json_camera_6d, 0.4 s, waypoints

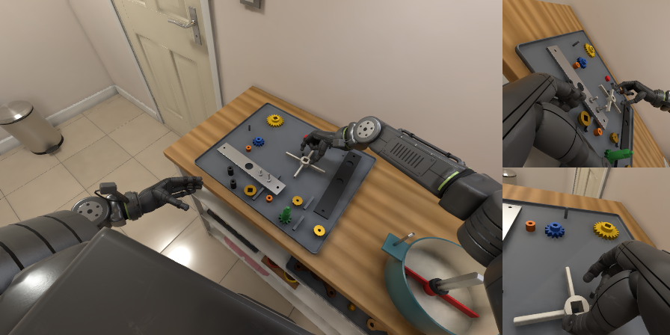R 174 -40 687, -41 65 64, -35 -76 55, 28, tips 13 11 105, 13 68 105, 5 37 63, -8 34 56, -18 33 50. L -140 60 526, 99 12 -5, -10 54 -84, 81, tips 13 10 103, 18 -89 104, 3 -90 105, -11 -90 102, -24 -88 86. Base. Camera 587, 0 -59 -81
{"right": {"position": [0.174, -0.040, 0.687], "rotation": [-0.841, 0.000, -0.542, -0.353, -0.759, 0.547], "gripper": 0.028, "thumb": [0.013, 0.011, 0.105], "index": [0.013, 0.068, 0.105], "middle": [0.005, 0.037, 0.063], "ring": [-0.008, 0.034, 0.056], "little": [-0.018, 0.033, 0.050]}, "left": {"position": [-0.140, 0.060, 0.526], "rotation": [0.074, -0.834, -0.547, -0.104, 0.539, -0.836], "gripper": 0.081, "thumb": [0.013, 0.010, 0.103], "index": [0.018, -0.089, 0.104], "middle": [0.003, -0.090, 0.105], "ring": [-0.011, -0.090, 0.102], "little": [-0.024, -0.088, 0.086]}, "base": [0.000, 0.000, 0.000]}

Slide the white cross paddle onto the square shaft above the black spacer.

{"right": {"position": [0.174, -0.022, 0.713], "rotation": [-0.838, 0.005, -0.546, -0.361, -0.756, 0.546], "gripper": 0.028, "thumb": [0.013, 0.011, 0.105], "index": [0.013, 0.067, 0.105], "middle": [0.005, 0.037, 0.063], "ring": [-0.009, 0.034, 0.055], "little": [-0.018, 0.032, 0.050]}, "left": {"position": [-0.140, 0.059, 0.526], "rotation": [0.075, -0.834, -0.547, -0.104, 0.539, -0.836], "gripper": 0.081, "thumb": [0.013, 0.010, 0.103], "index": [0.018, -0.089, 0.104], "middle": [0.003, -0.090, 0.105], "ring": [-0.011, -0.090, 0.102], "little": [-0.024, -0.088, 0.086]}, "base": [0.000, 0.000, 0.000]}
